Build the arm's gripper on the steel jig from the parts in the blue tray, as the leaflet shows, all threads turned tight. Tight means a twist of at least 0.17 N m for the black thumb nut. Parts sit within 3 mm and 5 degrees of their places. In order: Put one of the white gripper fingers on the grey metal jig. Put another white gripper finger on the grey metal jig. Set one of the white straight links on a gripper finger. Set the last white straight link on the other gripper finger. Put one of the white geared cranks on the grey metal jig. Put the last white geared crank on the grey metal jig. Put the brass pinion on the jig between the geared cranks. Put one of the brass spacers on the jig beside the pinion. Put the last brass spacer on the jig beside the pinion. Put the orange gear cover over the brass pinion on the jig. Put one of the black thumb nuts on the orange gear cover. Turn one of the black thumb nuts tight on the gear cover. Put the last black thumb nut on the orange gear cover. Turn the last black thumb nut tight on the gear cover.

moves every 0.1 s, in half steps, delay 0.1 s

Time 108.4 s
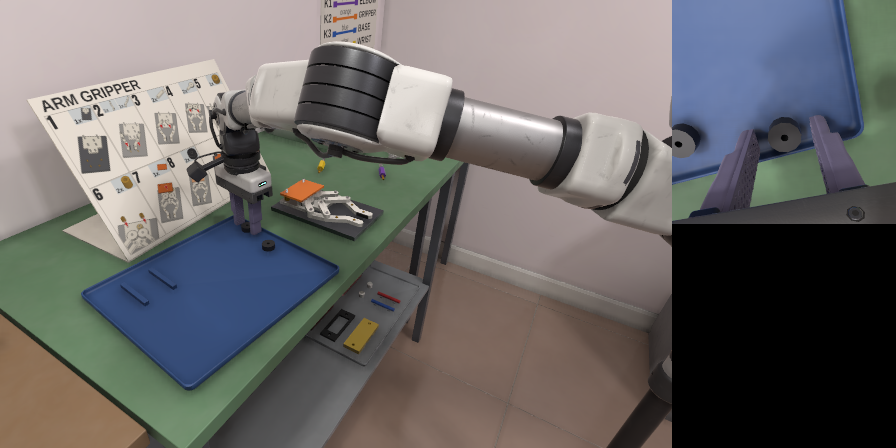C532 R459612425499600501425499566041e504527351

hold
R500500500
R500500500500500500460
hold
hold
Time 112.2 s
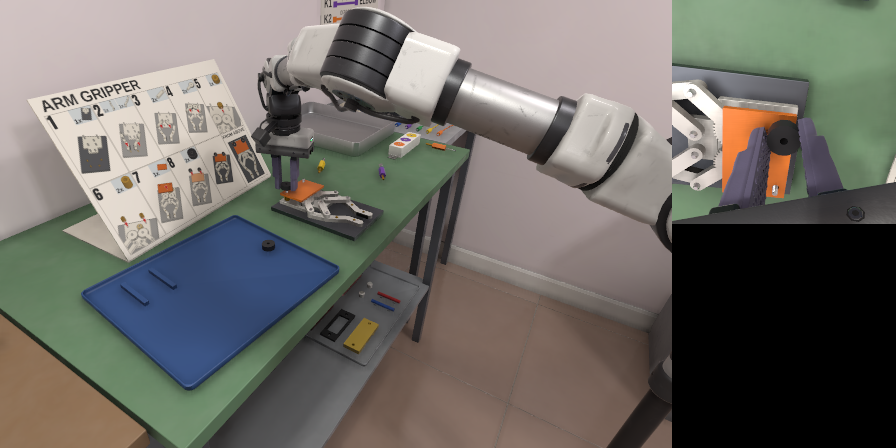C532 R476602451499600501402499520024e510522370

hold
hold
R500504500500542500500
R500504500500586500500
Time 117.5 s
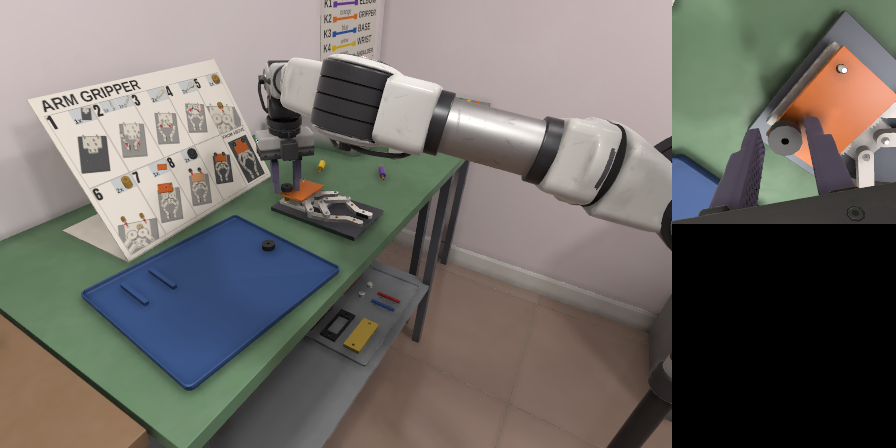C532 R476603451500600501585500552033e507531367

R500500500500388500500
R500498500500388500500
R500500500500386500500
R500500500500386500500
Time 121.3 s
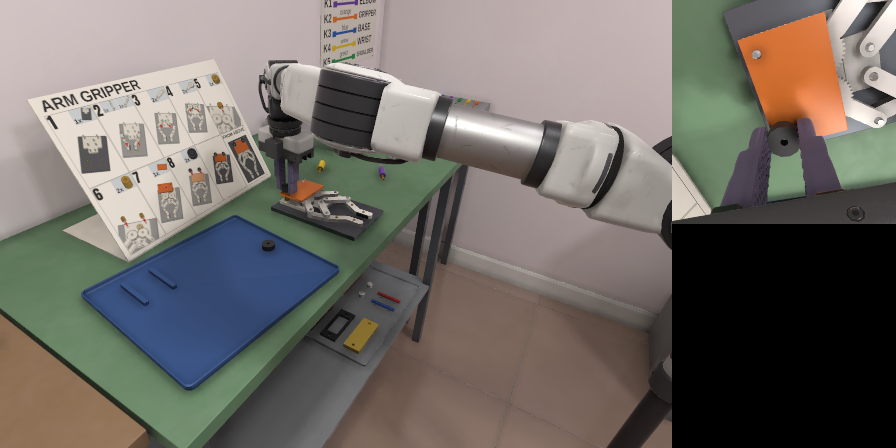C532 R476603451499600501569501427022e507534366

R502500501502614501500
R502500501501614498500
R502500501500614500500
R502500501502614501500
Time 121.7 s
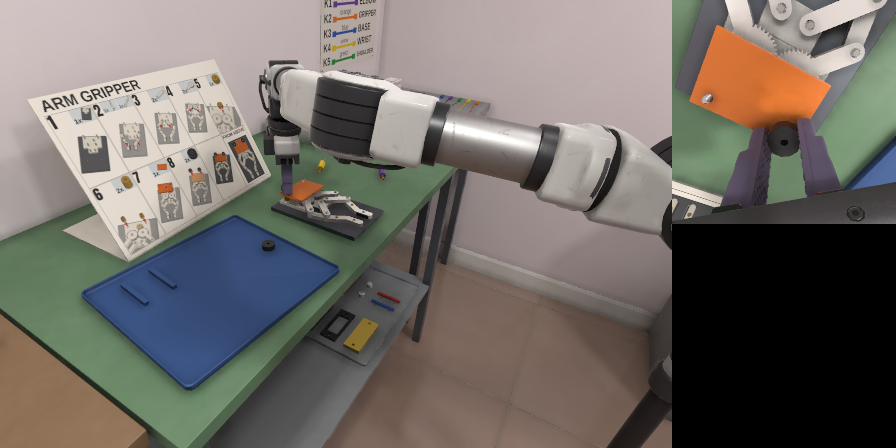C532 R476603451499600501497501400022e506536366

R500500500502614501500
R500500500502614501500
R500500500501608498510
R501500503501570498500
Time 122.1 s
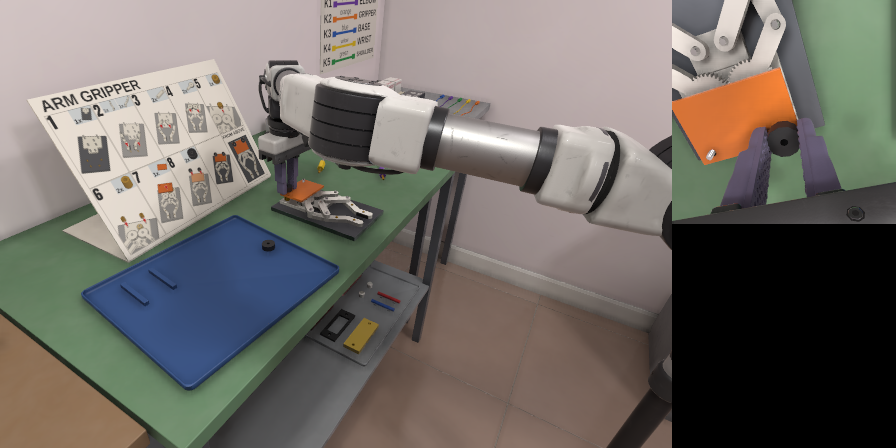C532 R476603451499600501427500432022e506537366

R501500503502530501500
hold
hold
hold
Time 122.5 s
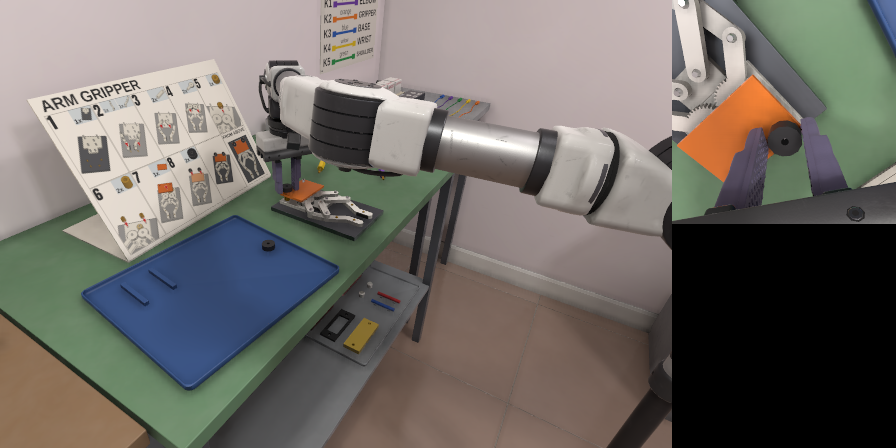C532 R476603451499600501413500450032e506537366

hold
hold
R500500500500456500500
R500500500498410499500
R500500500499386497500
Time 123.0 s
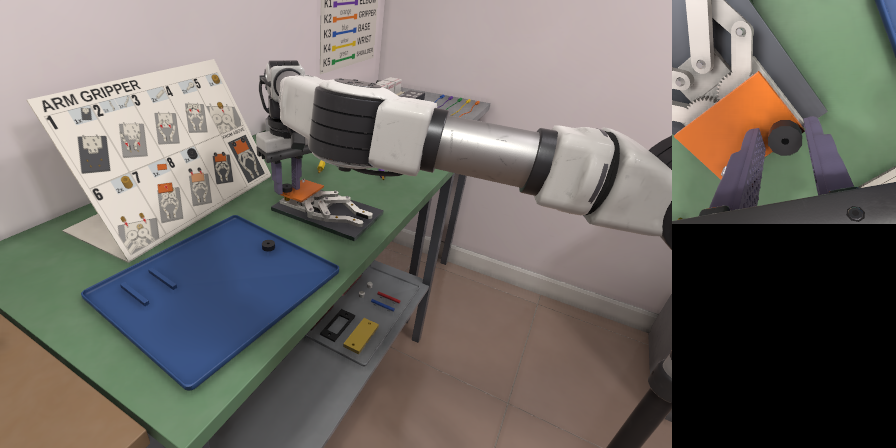C532 R476603451499600501431500427032e506537366

R500500500501386498500
R498500499500386500500
R498500499500386500500
R500500500500384500500
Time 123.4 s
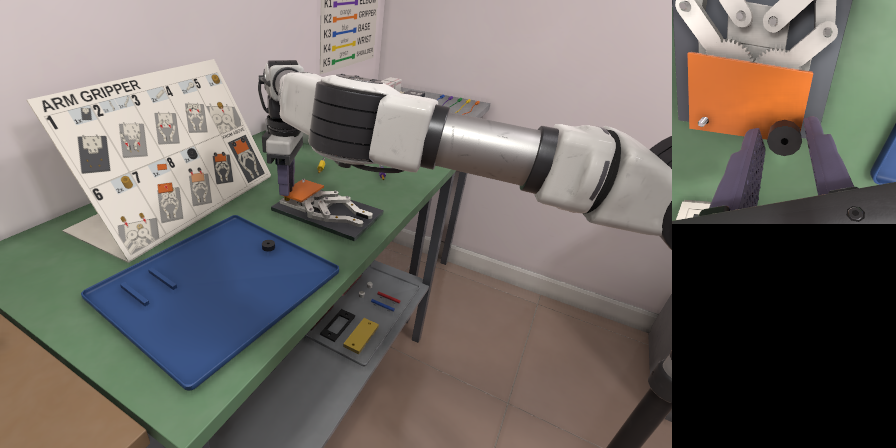C532 R476603451499600501504501400032e506536366

R501500498500384500500
R500500500498386499500
R500500500499386497500
R500500500500386500500
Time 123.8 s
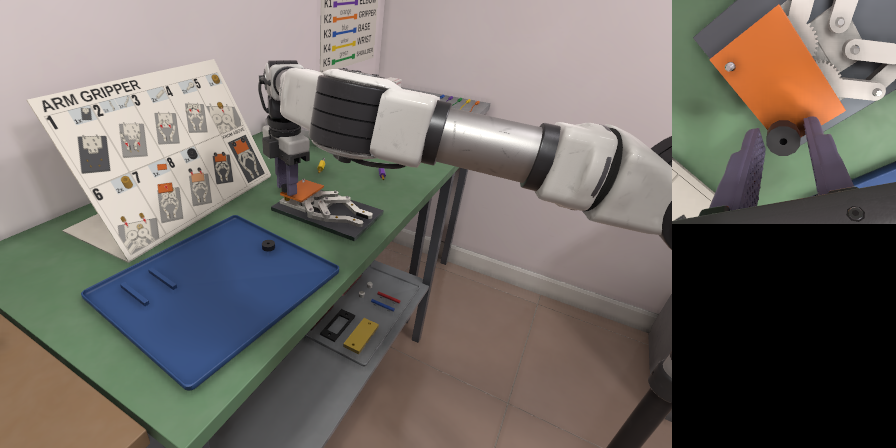C532 R476603451500600501574501433032e506534366

R500498500500384500500
R500498500500384500500
R498500499500386500500
R498500499500386500500
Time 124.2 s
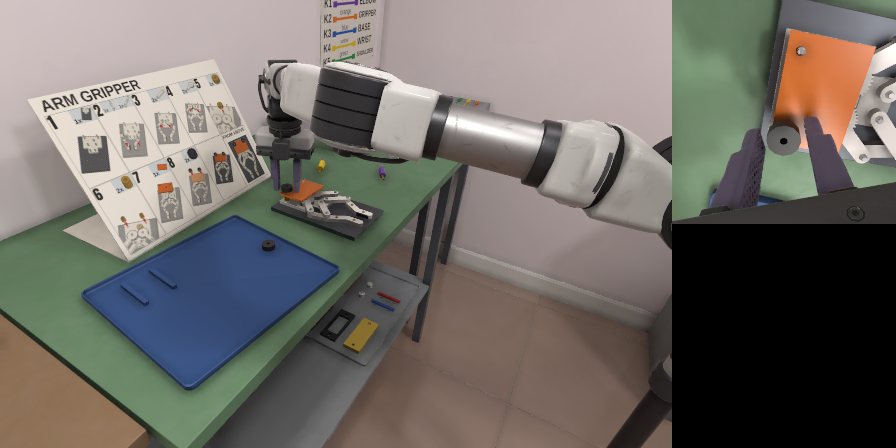C532 R476603451499600501600501507032e507532366

R500500500500386500500
R500500500500384500500e504482505
R500500500500386500500
R500498500500386500500
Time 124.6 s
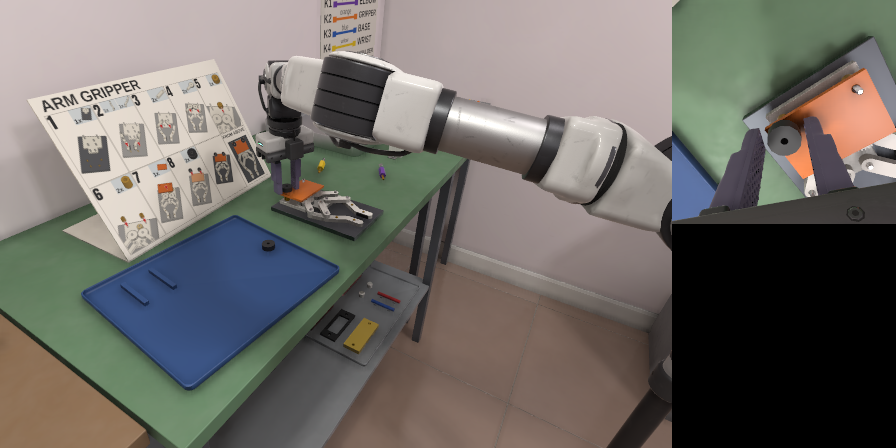C532 R476603451499600501565500576032e507529367

R500500500501386498500
R500500500500384500500
R500500500498384499500
R500498500498386499500
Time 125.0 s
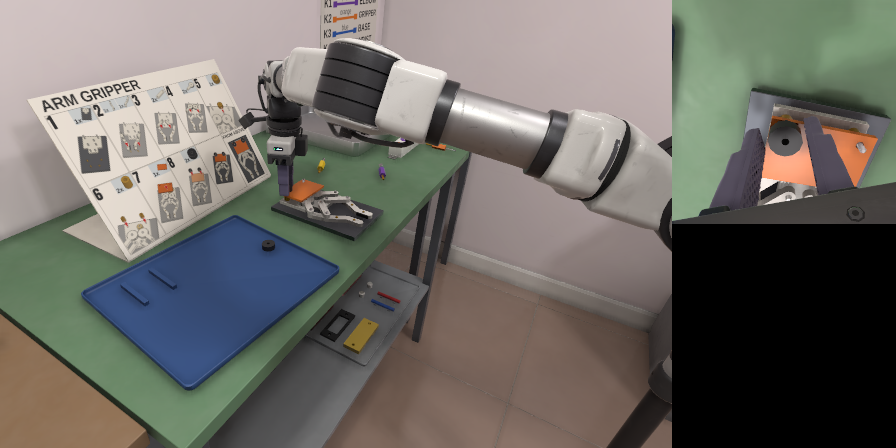C532 R476603451499600501491499600032e508527368

R500500500500386500500
R500500500500386500500
R500500500500392500500
R497500501500428500500
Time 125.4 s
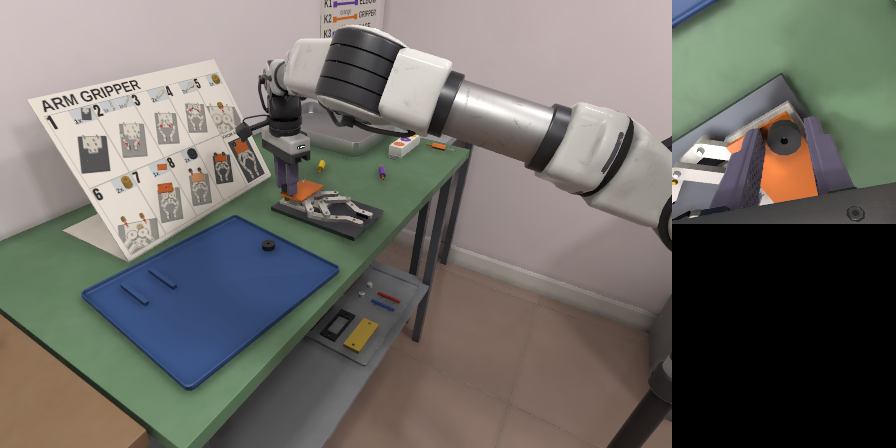C532 R476603451499600501423499564032e509524369

R500500500
hold
R500500500500500500468
hold
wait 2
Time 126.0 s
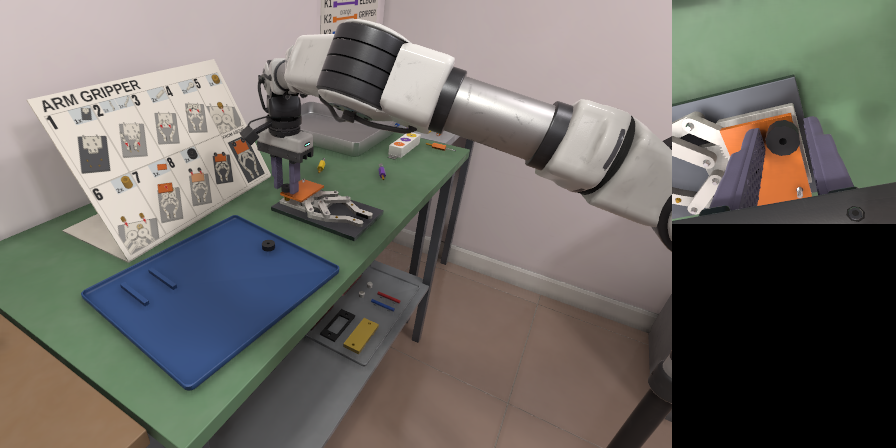C532 R476603451499600501415499553032e509524369

hold
hold
hold
hold
R497500501500544500500
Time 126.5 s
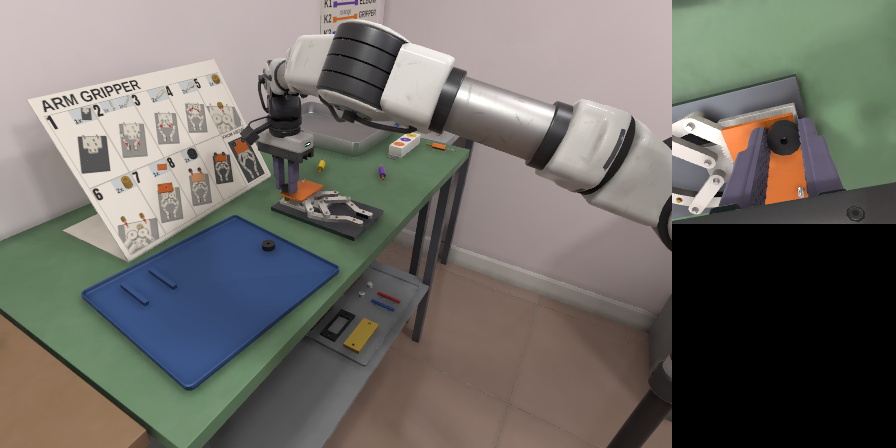C532 R476603451499600501415499553024e509524369

R497500501500590500500
R499500502500614500500
R499500502502616501500
R499500502502616501500
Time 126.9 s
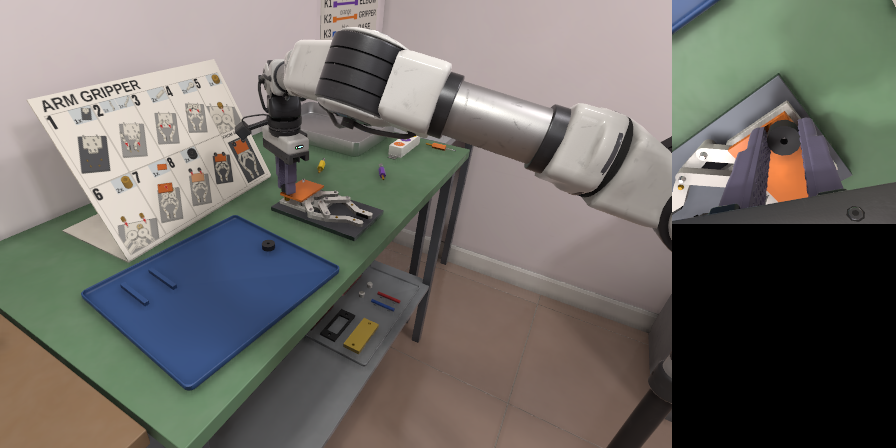C532 R476603451500600501458499591024e508527368

R499500502502616501500
R499500502502614501500
R499500502502614501500
R499500502502616501500
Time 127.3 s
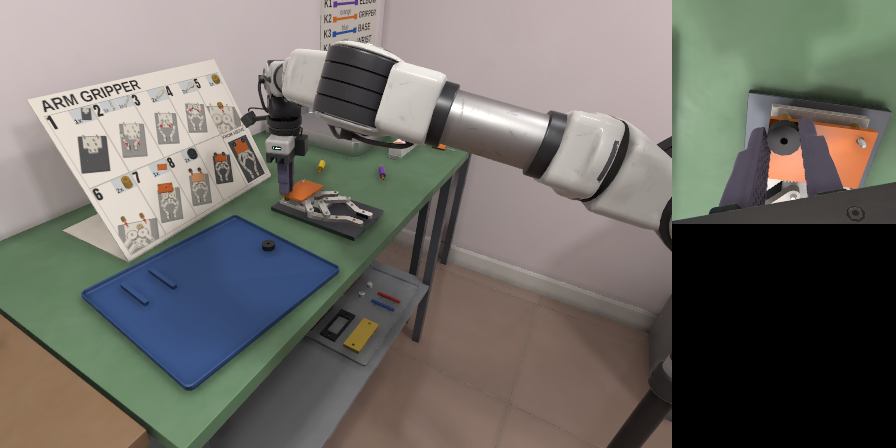C532 R476603451499600500536500593024e508529368

R499500502503616499500
R501500503503616499500
R501500503503614499500
R501500503503614499500
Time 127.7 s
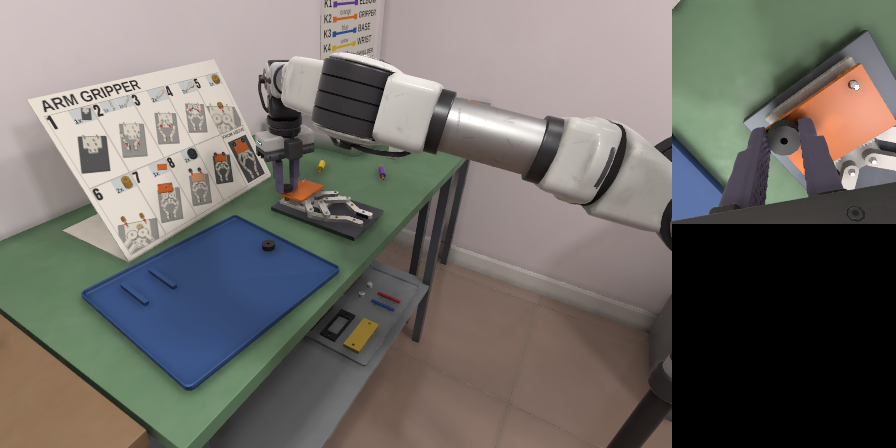C532 R476603451499600501592501538024e507532367

R501500503502614501500
R501500503500616500500
R501500503500616500500
R501500503502616501500
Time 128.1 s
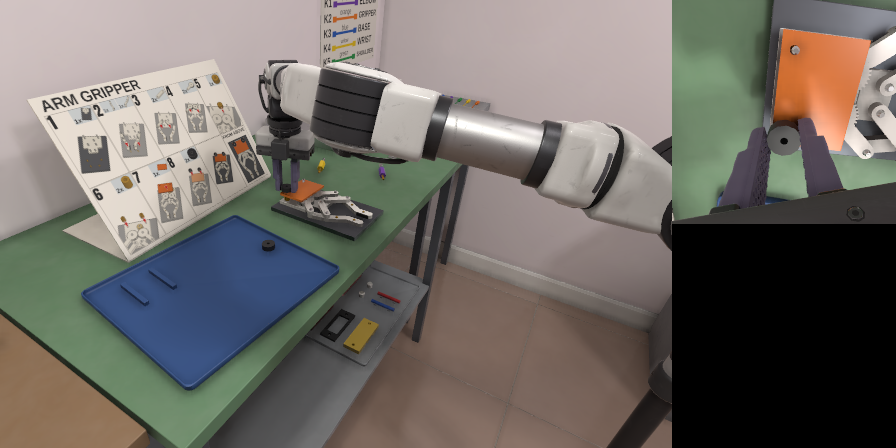C532 R476603451499600500592501461024e507534366

R501500503503614499500
R502500501501614498500
R502500501502614501500
R502500501502616501500
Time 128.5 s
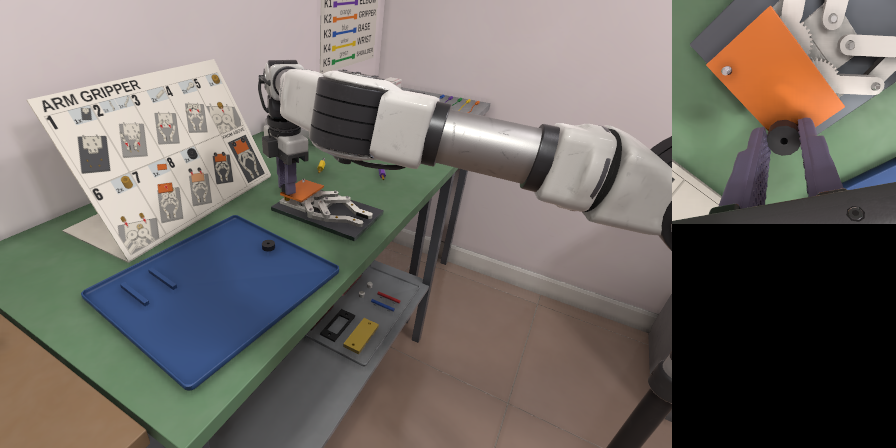C532 R476603451500600501537501407024e506536366

R502500501500616500500
R500500500500616500500
R500500500500614500500
R500500500500614500500
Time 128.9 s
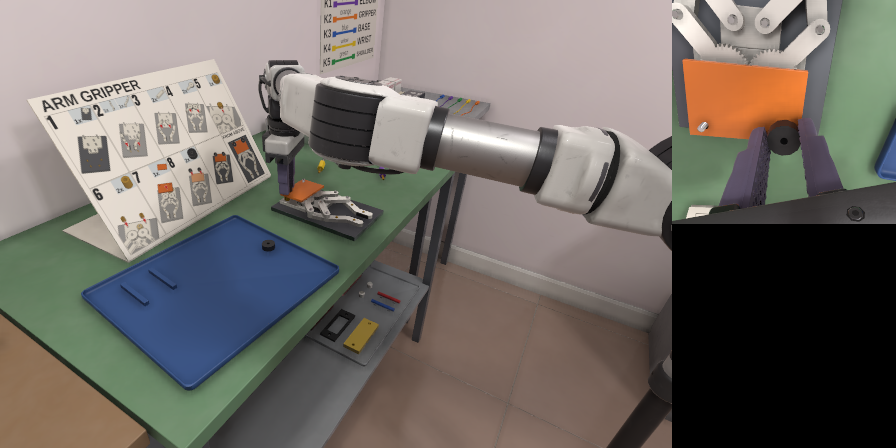C532 R476603451499600501459500409024e506537366

R499500502500608500510
R499500502500572500509
hold
R500502500
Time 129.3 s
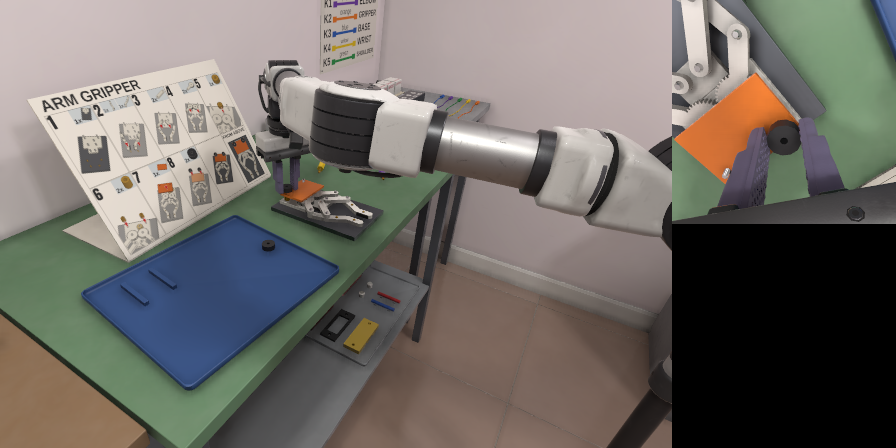C532 R476603451499600501414500449034e506538366

hold
hold
hold
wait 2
R500500500500456500500
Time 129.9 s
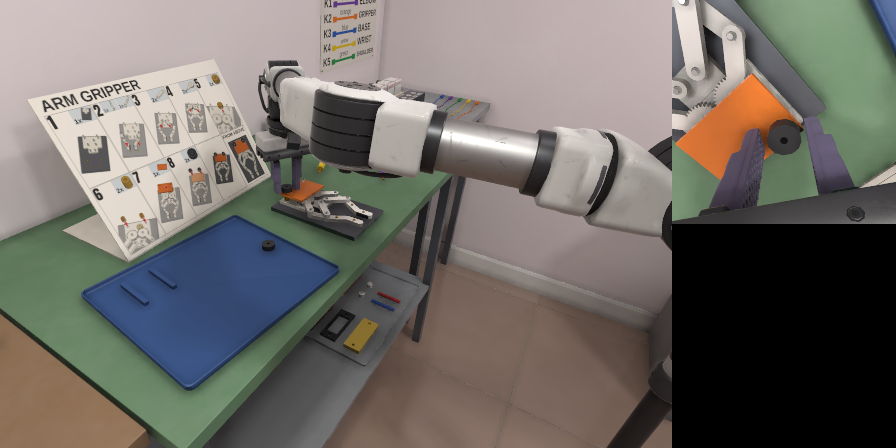C532 R476603451499600501414500449033e506538366

R500500500500412500500
R500500500500386500500
R500498500501384498500
R500498500501384498500
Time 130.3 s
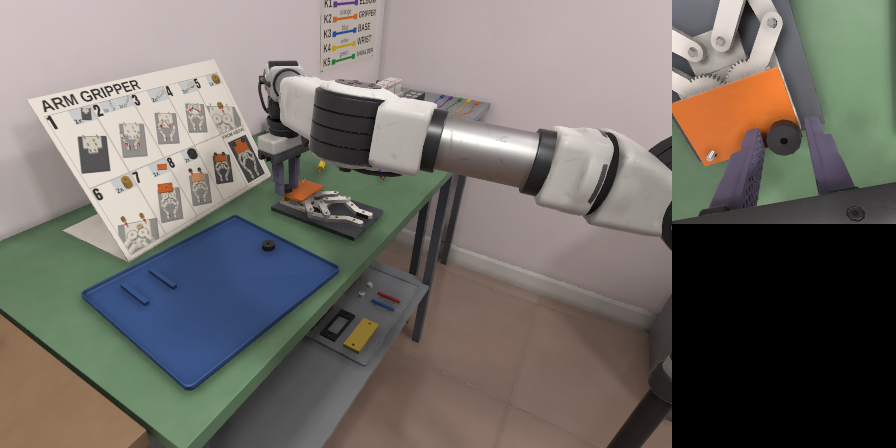C532 R476603451499600501456500410033e506537366

R500500500500384500500e502486501
R500500500500384500500
R500500500500384500500
R500500500500384500500
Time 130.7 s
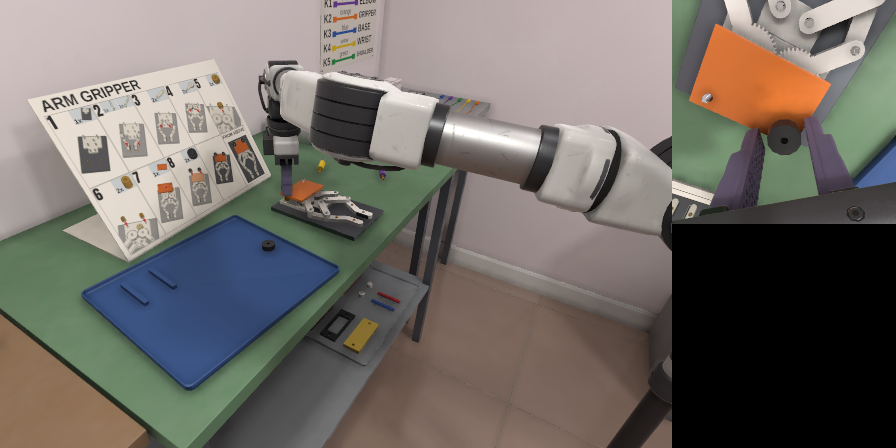C532 R476603451499600501535501406033e506535366

R500500500500384500500
R500498500501384498500
R500500500501384498500
R500500500498384499500
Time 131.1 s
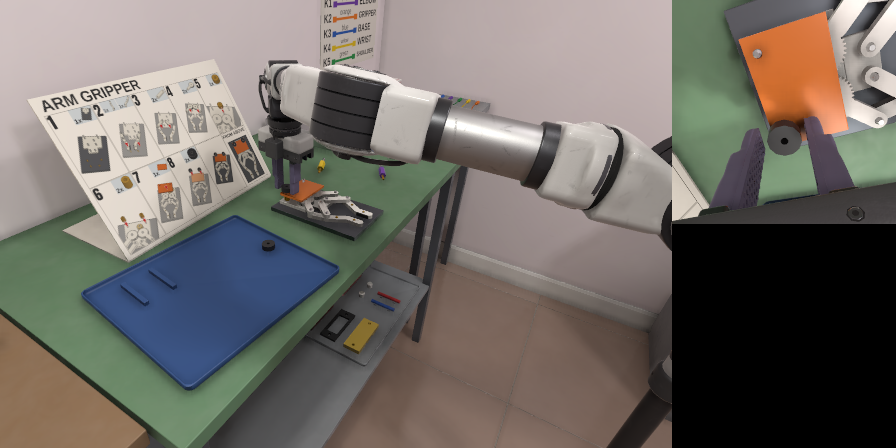C532 R476603451499600501592501460033e506533366

R500500500498384499500
R500498500500384500500
R499500497500384500500
R500500500500384500500
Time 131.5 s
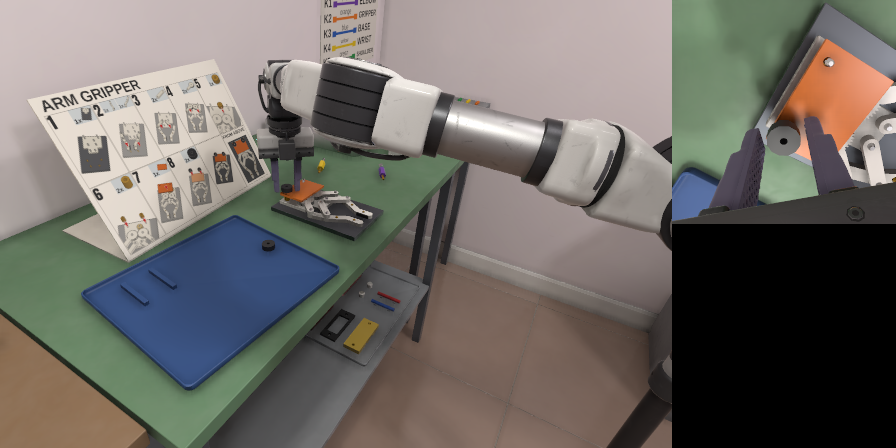C532 R476603451499600501592500539033e507531367

R500500500500384500500
R500500500500384500500
R500500500500384500500
R500500500500384500500
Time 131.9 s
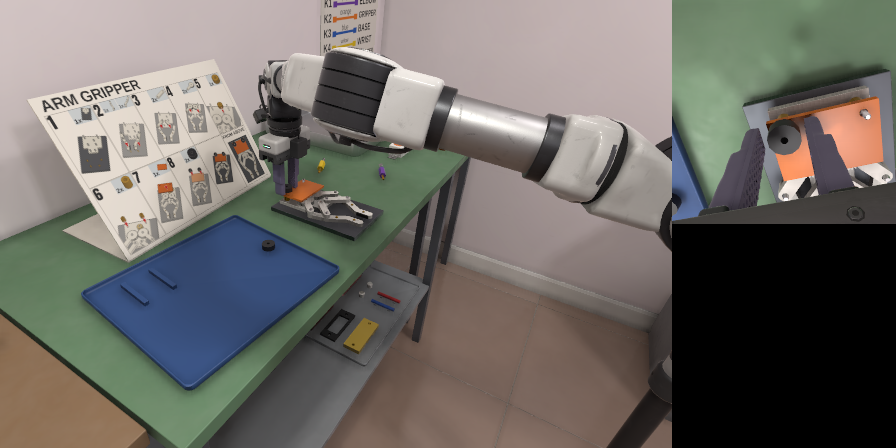C532 R476603451499600501536499593033e507529367

R500500500498384499500
R500498500501384498500
R500498500500384500500
R500500500500384500500
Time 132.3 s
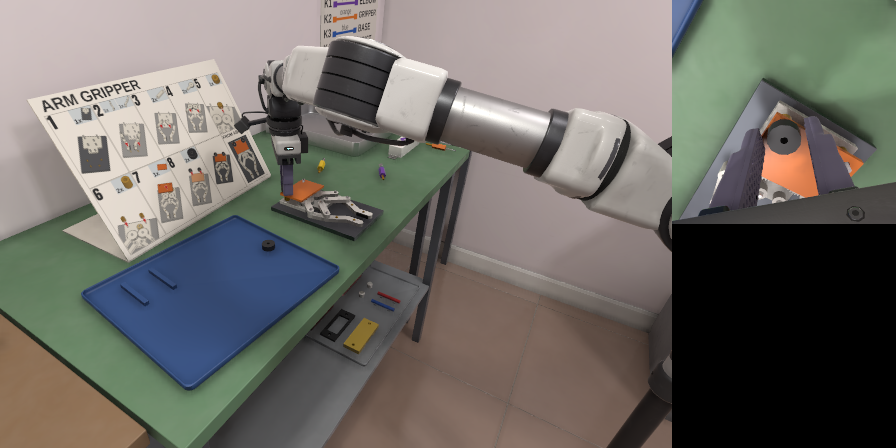C532 R476603451499600501457498590033e508526368

R500502500498392499500
R500500500500430500500
R498500499500470500500
R500500500
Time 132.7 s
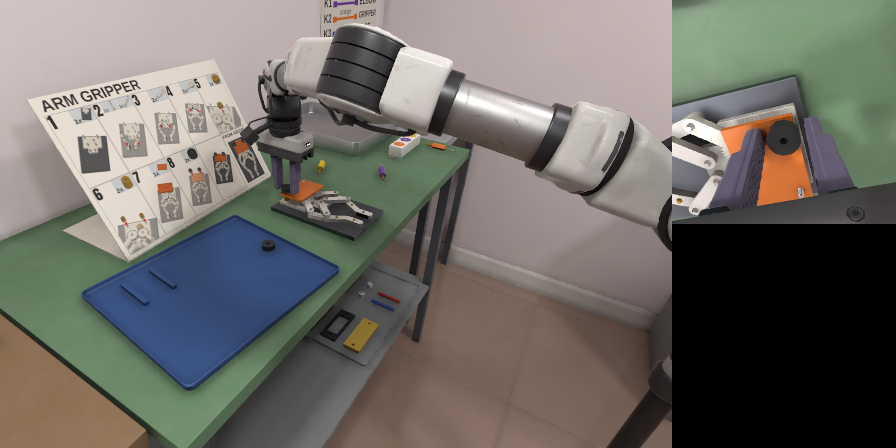C532 R476603451499600501413499550033e509524369

R500500500500500500467
hold
hold
hold
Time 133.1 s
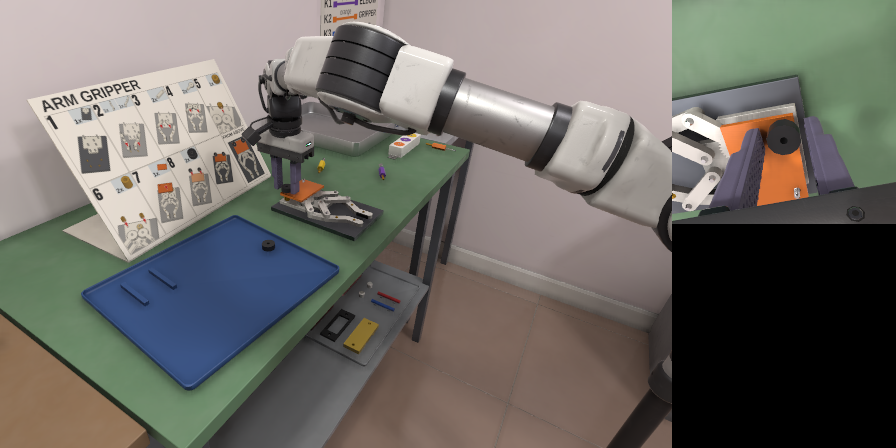C532 R476603451499600501413499549033e509524369

hold
hold
hold
hold
R500500500500544500500
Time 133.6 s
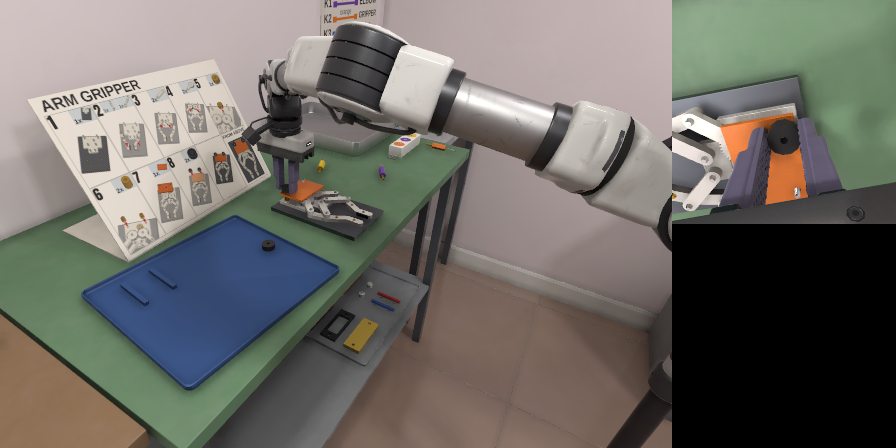C532 R476603451499600501413499549023e509524369

R500500500500590500500
R500500500500614500500
R500500500500616500500
R500500500500616500500
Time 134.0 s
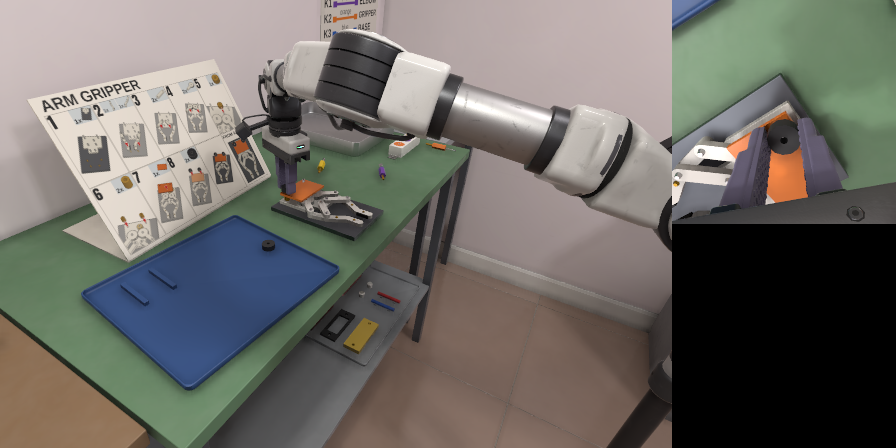C532 R476603451499600501454499589023e508527368

R499500502500616500500
R499500502500616500500
R499500502502616501500
R502500501502616501500
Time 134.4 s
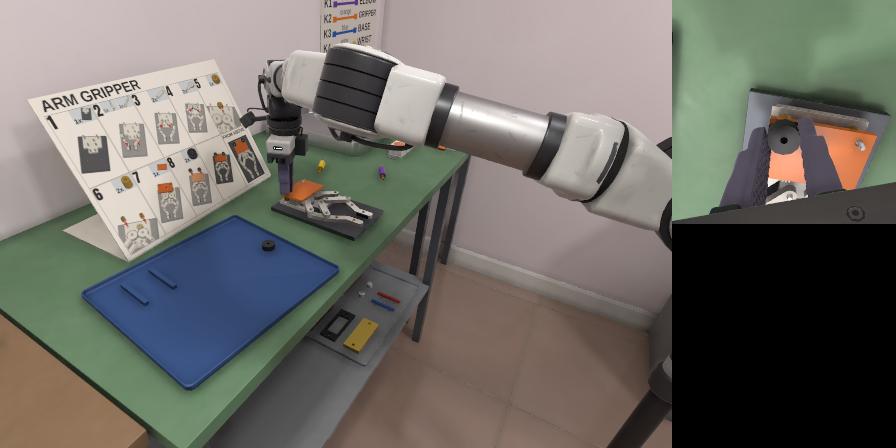C532 R476603451500600501533500594023e507530367

R502500501502616501500
R502500501500618500500
R502500501500616500500
R502500501500616500500
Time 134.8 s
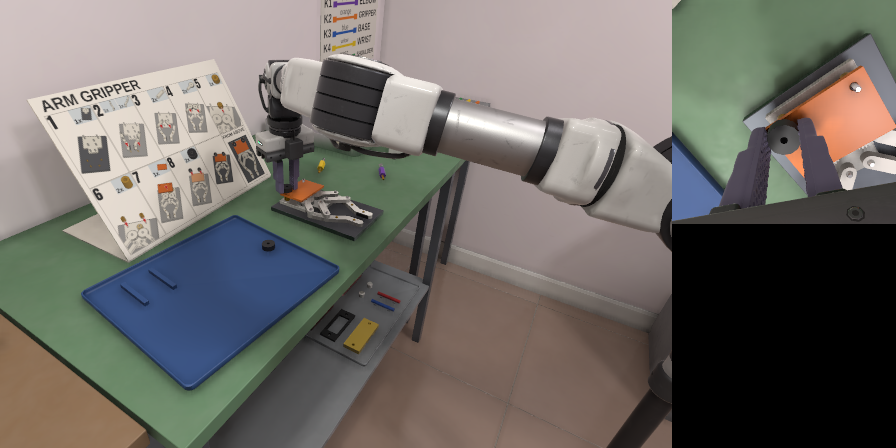C532 R476603451499600501591500541023e507532367

R502500501500616500500
R502500501500616500500
R502500501500616500500
R502500501500616500500
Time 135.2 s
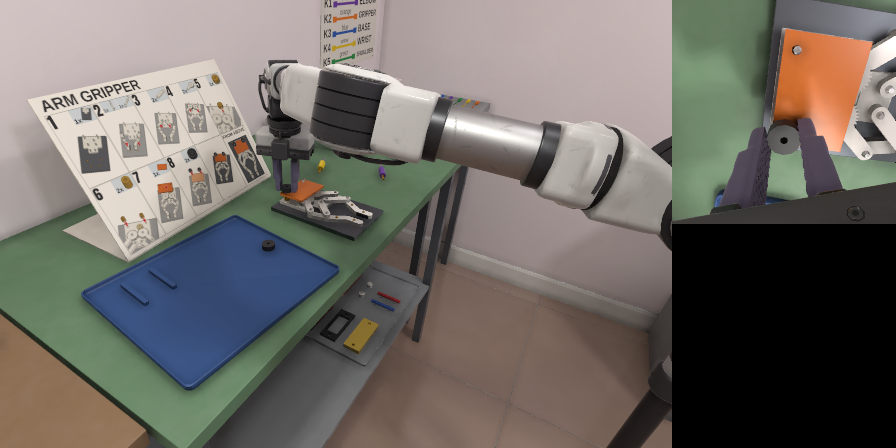C532 R476603451499600501593501463023e506534366

R502500501500618500500
R502500501500618500500
R502500501500616500500
R502500501500616500500
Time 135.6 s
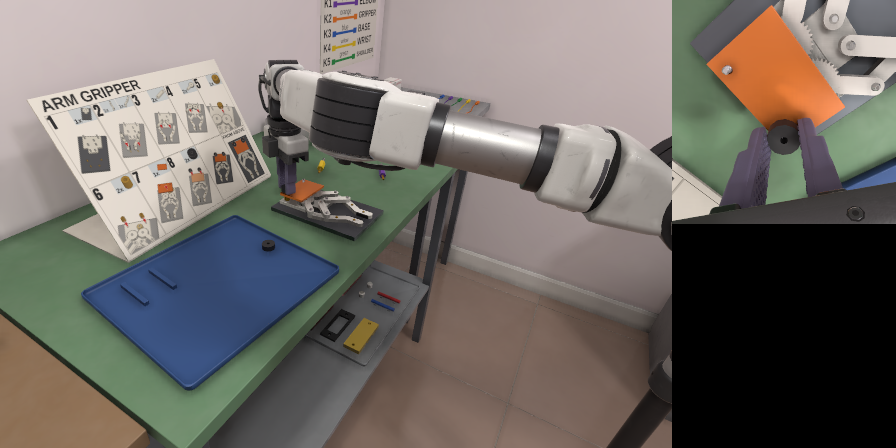C532 R476603451499600501537501407023e506536366

R502500501501616498500
R502500501501616498500
R500500500502616501500
R500502500502616501500
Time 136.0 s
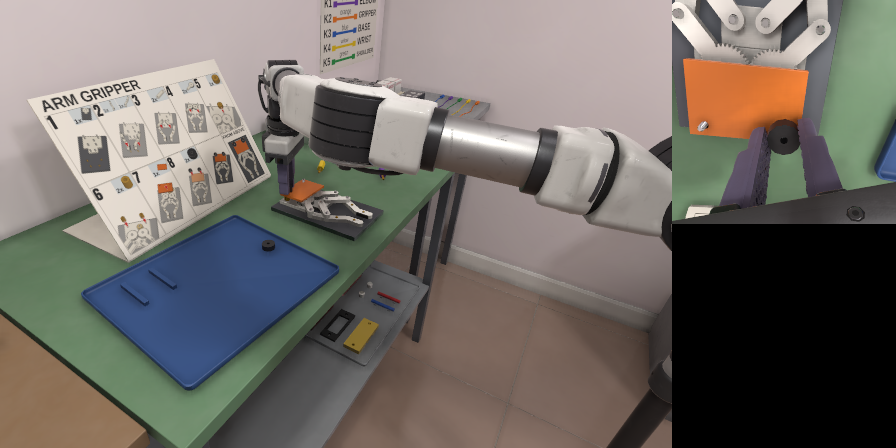C532 R476603451500600501459500409023e506537366

R500502500502610501510
R502500501500572500509
R502500501500530500500
hold
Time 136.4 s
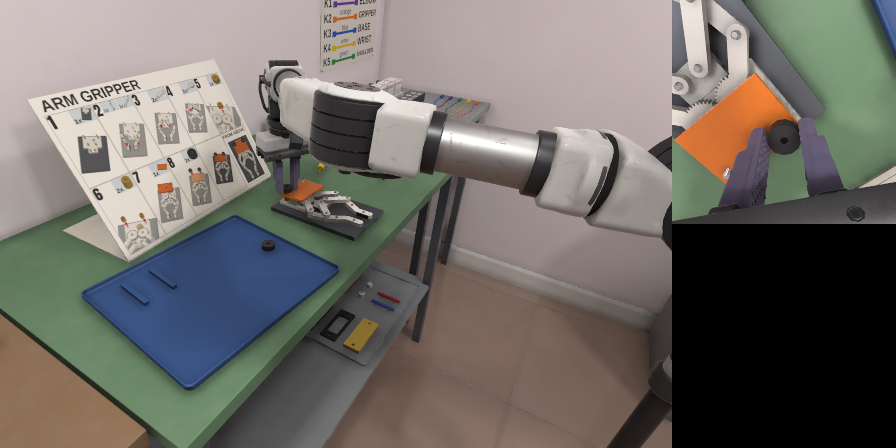C532 R476603451499600501414500450033e506538366

hold
hold
hold
hold
R498500499500454500500
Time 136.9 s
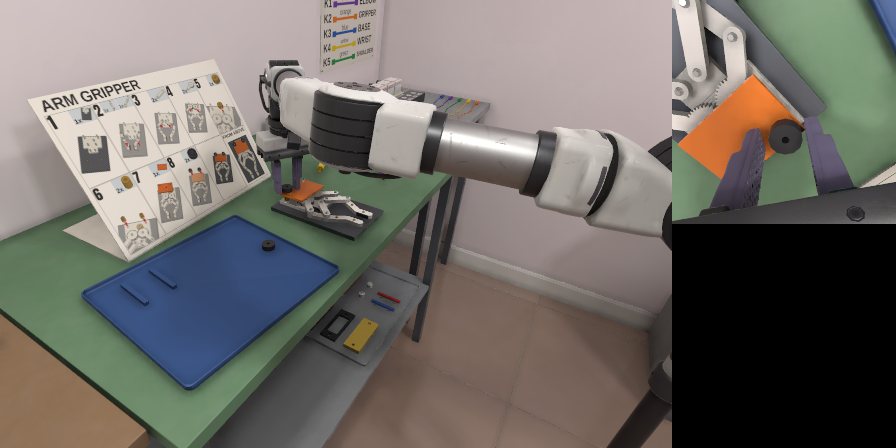C532 R476603451499600501413500450032e506538365

R498500499500408500500
R500500500501384498500e500490500
R500500500501382498500
R500500500500382500500
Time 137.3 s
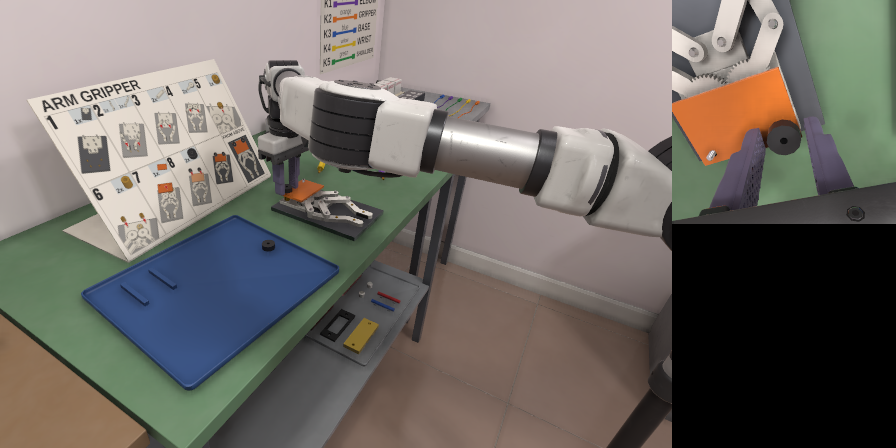C532 R476603451499600501457501410032e506536365

R500500500498382499500
R502500501498382499500
R500500500500382500500
R500500500500382500500
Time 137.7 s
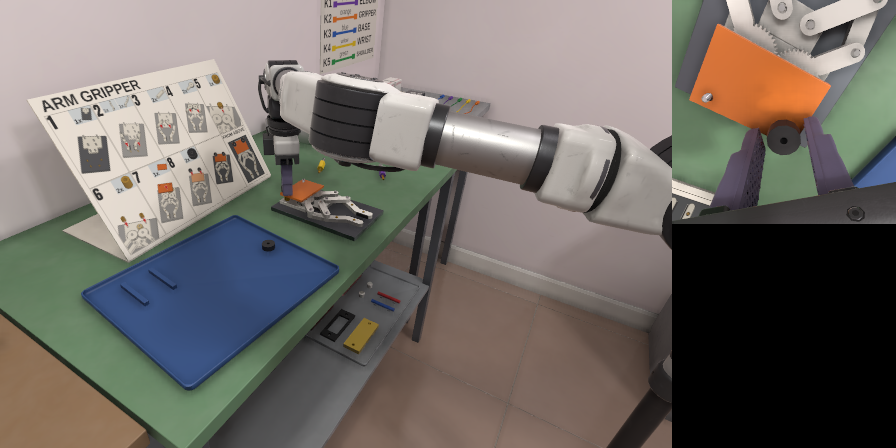C532 R476603451499600501537501407032e506535366

R498500499500382500500
R500500500500382500500
R500500500500382500500
R500500500501382498500
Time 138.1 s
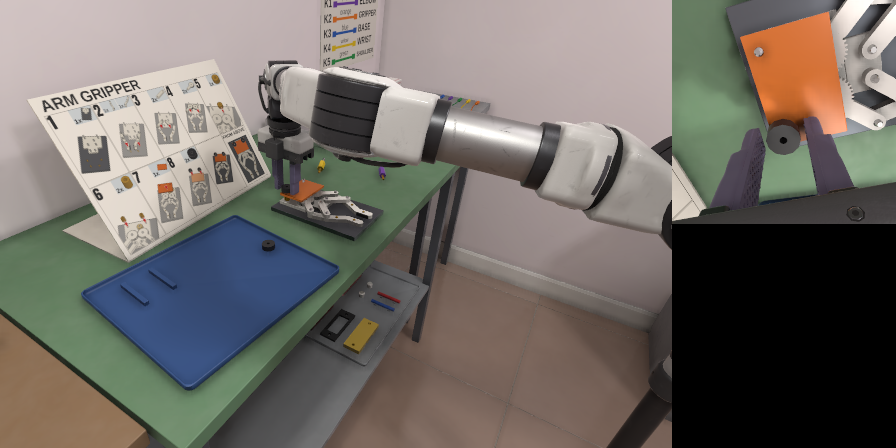C532 R476603451499600501593501464032e506533366

R500500500500382500500
R500500500500382500500
R502500501500382500500
R498500499500382500500e504482505
